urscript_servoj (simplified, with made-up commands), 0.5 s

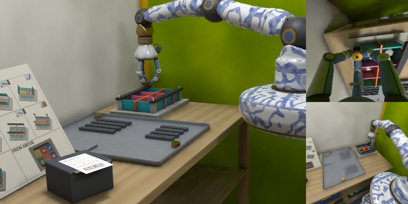R joints 22 72 24 34 -24 78 -150, 683 -179 887, -1 1 -100, -78 62 1, 21, tips 0 -19 146, 17 10 146, -15 9 146. Torso joints 538. Base. Camera -255 1605 1286, 44 -87 -24, -89 -45 -4
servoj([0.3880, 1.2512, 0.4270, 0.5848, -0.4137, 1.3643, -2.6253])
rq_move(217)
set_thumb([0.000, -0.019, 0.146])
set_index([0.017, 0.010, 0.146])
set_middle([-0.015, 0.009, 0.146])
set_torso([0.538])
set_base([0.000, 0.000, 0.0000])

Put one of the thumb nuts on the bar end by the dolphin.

servoj([0.3854, 1.2453, 0.4011, 0.6039, -0.3868, 1.3428, -2.4380])
rq_move(243)
set_thumb([0.000, -0.011, 0.142])
set_index([0.006, 0.003, 0.140])
set_middle([-0.005, 0.004, 0.141])
